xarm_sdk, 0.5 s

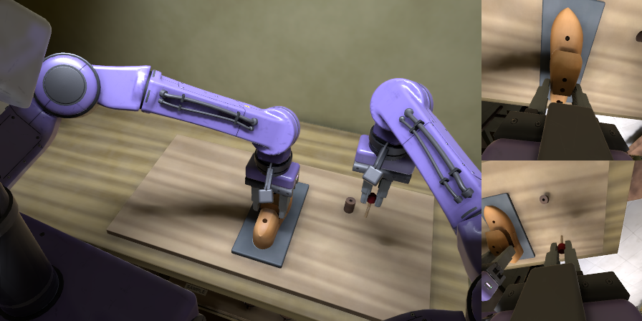R 512 -322 173, 0 0 -100, 9 -100 0, 15. L 469 -135 96, 1 0 -100, 6 -100 0, 46. Base. Camera -47 -323 755, 65 32 -69, 43 -90 -1
right.set_servo_cartesian([512.1, -321.8, 173.5, -179.9, 0.2, 5.2])
right.set_gripper_position(137)
left.set_servo_cartesian([468.5, -135.3, 95.9, -179.9, -0.5, 3.7])
left.set_gripper_position(413)
base.move(0.0, 0.0, 0.0)

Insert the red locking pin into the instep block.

right.set_servo_cartesian([512.0, -321.6, 173.6, -179.9, 0.2, 5.2])
right.set_gripper_position(0)
left.set_servo_cartesian([468.0, -134.7, 69.5, -179.9, -0.5, 3.7])
left.set_gripper_position(328)
base.move(-0.2, 0.0, 0.0)
